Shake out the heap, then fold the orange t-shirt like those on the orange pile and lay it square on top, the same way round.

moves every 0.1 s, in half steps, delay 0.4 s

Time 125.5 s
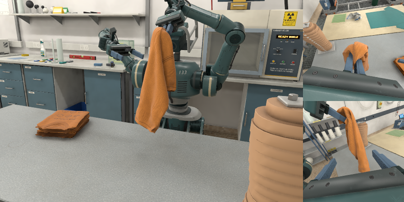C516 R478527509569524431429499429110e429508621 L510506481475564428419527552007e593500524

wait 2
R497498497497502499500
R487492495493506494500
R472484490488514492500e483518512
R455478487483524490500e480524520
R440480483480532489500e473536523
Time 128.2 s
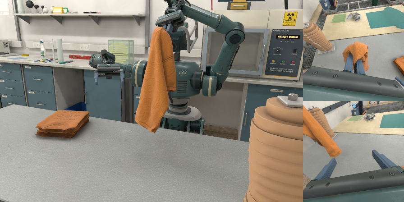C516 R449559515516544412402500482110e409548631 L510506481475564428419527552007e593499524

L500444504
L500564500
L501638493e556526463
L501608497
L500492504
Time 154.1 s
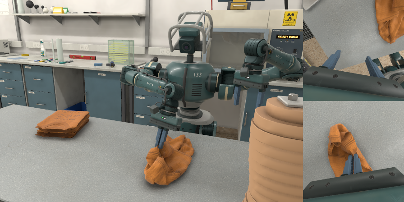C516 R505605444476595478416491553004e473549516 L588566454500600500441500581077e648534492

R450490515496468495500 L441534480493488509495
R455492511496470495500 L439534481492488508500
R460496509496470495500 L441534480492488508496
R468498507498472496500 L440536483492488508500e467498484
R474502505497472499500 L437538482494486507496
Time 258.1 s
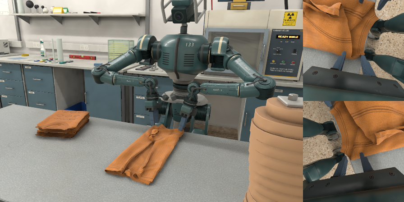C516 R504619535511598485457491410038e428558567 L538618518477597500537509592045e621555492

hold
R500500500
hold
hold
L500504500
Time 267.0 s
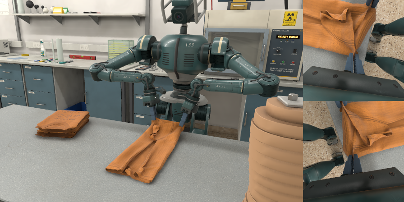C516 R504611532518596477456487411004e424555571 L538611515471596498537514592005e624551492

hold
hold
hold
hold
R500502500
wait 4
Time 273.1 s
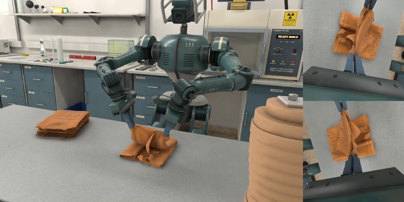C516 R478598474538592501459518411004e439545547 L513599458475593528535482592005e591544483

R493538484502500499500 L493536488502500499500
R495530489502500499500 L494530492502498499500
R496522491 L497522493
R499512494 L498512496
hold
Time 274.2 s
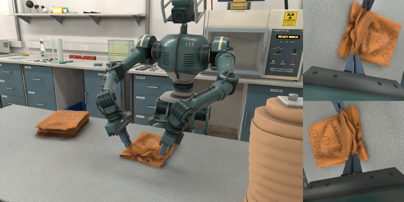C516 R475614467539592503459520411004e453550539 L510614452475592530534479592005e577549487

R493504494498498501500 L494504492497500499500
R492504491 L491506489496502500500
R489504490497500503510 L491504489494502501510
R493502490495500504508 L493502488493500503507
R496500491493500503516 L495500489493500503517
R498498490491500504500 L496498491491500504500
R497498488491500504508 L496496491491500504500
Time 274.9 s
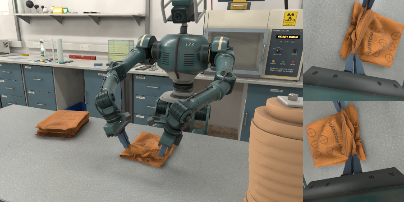C516 R473615465538592502459519411004e455550538 L509615451475593528535481592005e575549487

R494496485489500505500 L495496485489500505500
R492496482488500503500 L494498481489500505500
R490496478486500504500 L490496476487500506500
R491496474487500506500 L489494474487500506500
R491494474487500506500e499490498 L489494474487500506503
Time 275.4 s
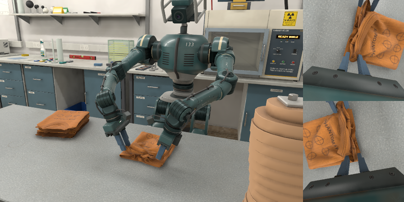C516 R472615462535594496459511410025e454550538 L508615448472594521535489593025e576549487

R491492475487500506503 L490494476489500505500
R490492482489500505500 L492492482491500504500
R493490488493500503504 L494490487491500504500
R490482498495500502500 L503482492
R487470506496500502500 L513470494496500502505e530482489
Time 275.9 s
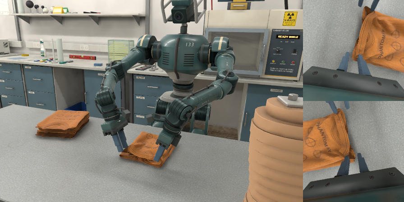C516 R470614456531594485459499409025e453549538 L505614442468594511536501593028e576549486

R480454513496500502500 L522454495496500502500e541472484
R476444519498500501505 L528444494496500502503
R473438523498500501500 L533438495
R473440523498500501503 L534440494498500501503
R478450519 L528448494
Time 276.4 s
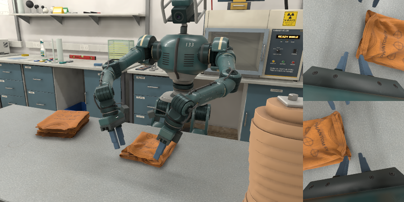C516 R467608455528594479459492409030e449547540 L506608439466594505536508593033e579547485

R484462514 L523462497
R492480508 L510478498
hold
hold
R500500500 L500502500
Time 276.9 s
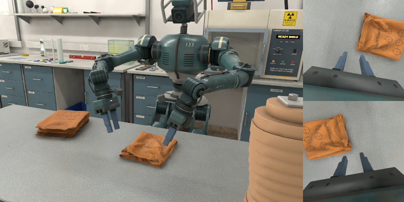C516 R461594460527594478459490409038e438541547 L513594437465594503535510593039e591540482

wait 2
R501500502 L501500502 B501500500
R502500505 L503500507 B503500500
R505500511e488494512 L506500513 B506500500
R507502516 L507502516 B510500500
R510500522 L511502519 B512500500
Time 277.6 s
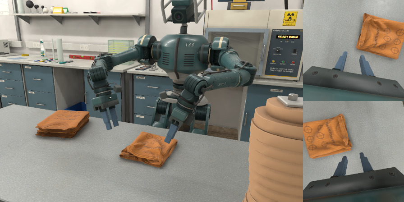C516 R460592461527594478459491409038e437540547 L514592437465594503535510593039e592539482

R510502524 L510500524 B514500500
R511500526 L511500526 B514500500
R510500524 L510500524 B514499500
R510500522 L511500521 B512499500
R508500518 L508498518 B510500500
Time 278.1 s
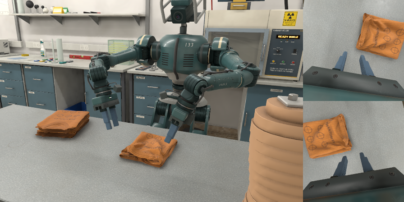C516 R460592461527594478459490409038e432540547 L515592437465594503535510593039e595539479

R506500515 L506500515 B508500500
R506500508 L504500509
hold
hold
hold
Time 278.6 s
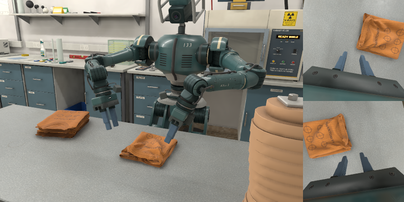C516 R460592461527594478459490409038e425540545 L514592437465594503535510593039e598540473

hold
hold
hold
R511512500510500502504 L494512507505500491504
R521528497519500505508 L488526512512502484508
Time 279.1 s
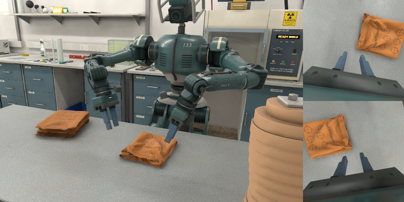C516 R460592461527594478459491409038e424541545 L515592437465594503535510593039e599540472

R531540495528500505500 L480540520517502475500
R533546495535502504505 L479548522519502470504
R537550495535500506500 L476550526519504470500
R536552497534500507504 L477550523518504472504
R531550497527500506500 L483550521515502478500
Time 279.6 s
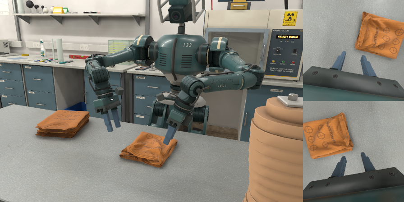C516 R462595461526595484459496409046e428541541 L513594439470595507536504593047e594540472

R523548499519500505500 L488546516510500483500
R513544499 L491544510
R508542499 L492542508501500497500
R504542500 L496544506
R505540502 L497540503
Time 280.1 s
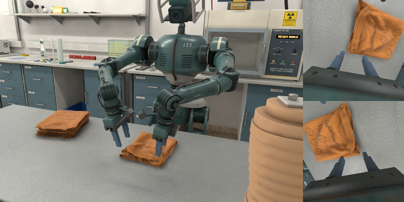C516 R471607460521597513458521412055e448544526 L508607444494597524537479591055e571543475

R503534503500502500500 L499534503
R503526501 L498524501
R502514499 L500514500
hold
R500502500
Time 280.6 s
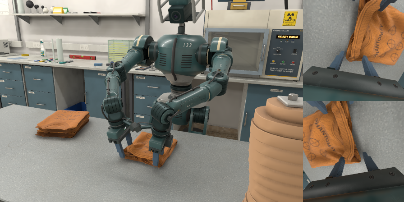C516 R473619460520596517458524412055e457549524 L506618446498596527536476590055e564549478

hold
hold
R501502502502500499493 L500504504504500498494
R502502505505500498487 L501504506505500498488
R503502507507500497500 L502504510505500498500
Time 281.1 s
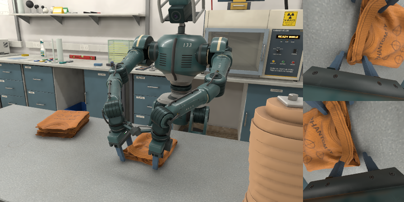C516 R474622460520597516458524413055e459550523 L506621447498597526536476590054e563550479

R506502508505500498491 L504502509505500498493
R505502507505500498500 L504504509505500498500
R502500505505500498494 L503502507505500498494
R503502507505500498500 L504504509507500497500
R503502507505500498494 L504502509507500497494
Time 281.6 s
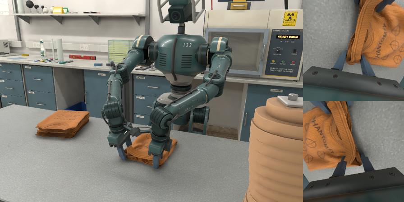C516 R474622461521596519458527413042e461550523 L506621447499596528535474590043e561550480

R503502507505500498500 L504504509505500498500
R503502507505500498493 L503504507506500499494
R503502507 L504504509505500498500
R502502505504500498500 L503504507505500498497
R502504504504500498500 L502504505
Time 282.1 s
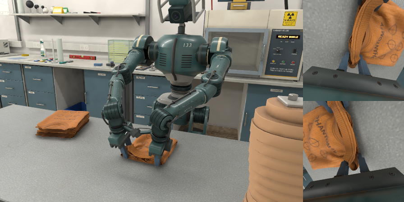C516 R475622463524594524458532415025e464550522 L507622449502594533535469588025e559551481

hold
L501504502
R498502501500500500491 L500504500502500499493
hold
hold
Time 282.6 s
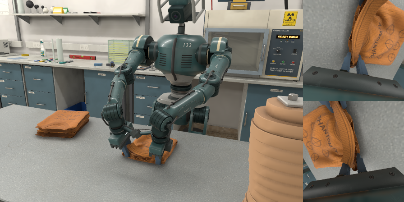C516 R476622464525593527459536416018e467550521 L508622451503593537534465587017e558551482

hold
R499504498500500500495 L501506497498500501494
R499504498500500500495 L499506498497500499494
L501506497
R499506498
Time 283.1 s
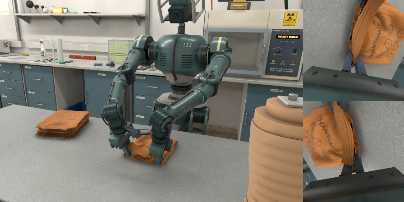C516 R476622464526593527459536416010e467550521 L508622451503593538534464587012e557551482

L501506497
hold
hold
hold
R500498500499500503500 L502498499498500501500
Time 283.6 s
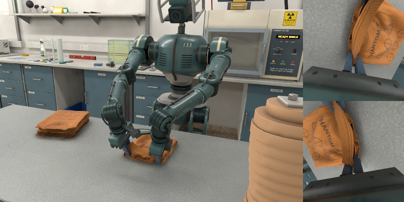C516 R476622464526593528460536416007e468550521 L508621451503593537534464587009e557551482

R501488502497500503500 L503490501
R501480506496500502500 L503480503496500502500e540488481
R503472507496500502500 L505470507495500502500e546484476
R503468507495500502500e448484516 L506466508495500502500e545482478
R503468507 L503468507
R501474508496500500500 L502474505496500502500
R502480505 L501480506
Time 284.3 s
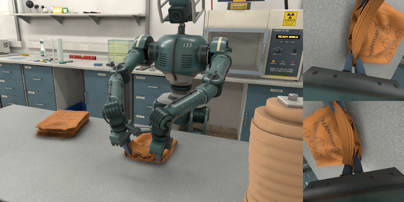C516 R476620465524593526459535416007e460550523 L508620452503593536534465587008e562550479

R502490504
L500496500
hold
hold
hold
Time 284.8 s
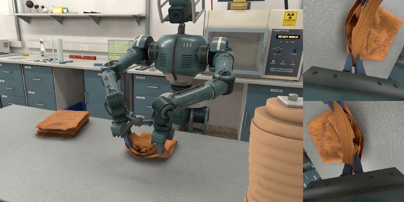C516 R477613467523595523459531414007e449547527 L509612454502595532535469589008e570546476

hold
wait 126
R502484505 L502486505499500503500
R506468513498500501500 L505468511
R508452518 L509452516499498503500
R510446522498500501500 L510446522
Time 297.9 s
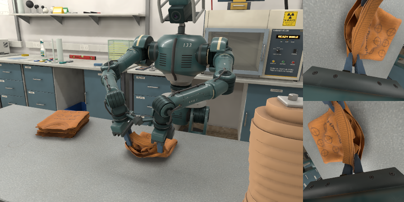C516 R477612467523594523459531414007e449547527 L509612454502595533535469588008e570546476

R511440526497500499500 L513442525499498503500
R513438529497498499500 L512438527
R513440529497498499500e467472519 L513440529499498503500
R513444529 L513444529499498503500
R513450534496500502500 L514450531497500503500e540476496
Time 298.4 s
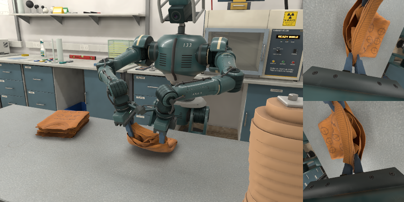C516 R479602471523595521459529414007e443544529 L511602458500595532534471589008e577543473

R514456537494500501500 L514456537495500504500e535476496
R517460543494500501500 L517460543495500504500
R517462545494500501500 L517460545495500504500
R517462545494500501500 L517462545496500506500
R516462546491500500500 L517462545494500507500
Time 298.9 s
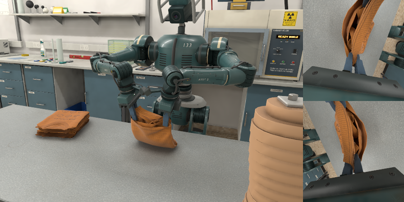C516 R482587479522596518459526412007e435538534 L514587465496596529534474590008e587538471

R515464544491500500500 L517462543493500505500
R515464539494500501500 L515462539495500504500
R513462534494500501500 L513462534495500504500
R511460530494500501500 L513460529495500504500
R511458530494502501500 L510458528495500504500
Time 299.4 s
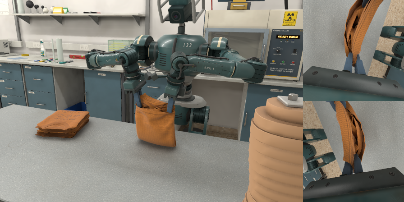C516 R487577491522597511459519411007e427535541 L519577477491597523535481592008e597534471

R511458530494502501500 L510458528495500504500
R509458526494500501500e491472508 L509458526495500504500e513474501
R509458525494500501500 L510458524495500504500
R510462522494500501500 L510460522495500504500
R509466520494500501500 L508466518495500504500
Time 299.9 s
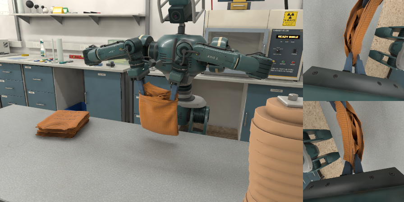C516 R490567499522598504458513410007e423531544 L522567486487597519535487593008e602530472

R505472515496500500500 L505474515497502503500
R503480512497500499500 L503480512
R502490505 L501488506499500503500
L501496502
L502500499500500500500
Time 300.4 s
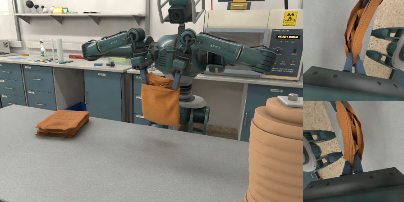C516 R492557505521598498457508410007e422525546 L524557491484598514536492593008e604524472

R500500500
hold
hold
hold
hold
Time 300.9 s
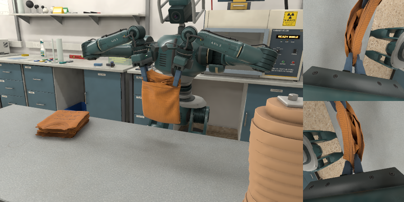C516 R493555506521598498458507410006e421524547 L525555492483598514536493593008e605523472

hold
hold
hold
B500499500
R500500500498500501500 B499497501
